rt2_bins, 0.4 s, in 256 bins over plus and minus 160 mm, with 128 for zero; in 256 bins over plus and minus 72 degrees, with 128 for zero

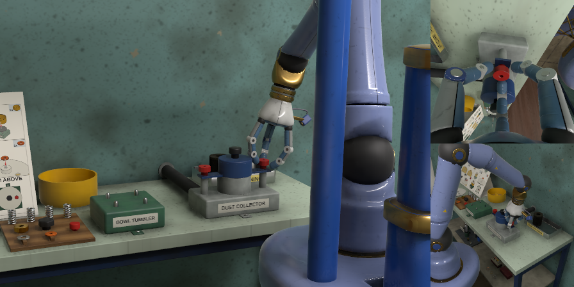R 437 31 113, -1 27 -96, -94 34 10, 32, tips 0 -25 146, 21 13 147, -19 11 146. Base. Camera -1069 747 521, 91 -36 -22, -36 -93 1

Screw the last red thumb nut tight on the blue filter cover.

0 129 129 129 127 127 132 215 128 131 128 124 126 127 132 126 128 128 128 128
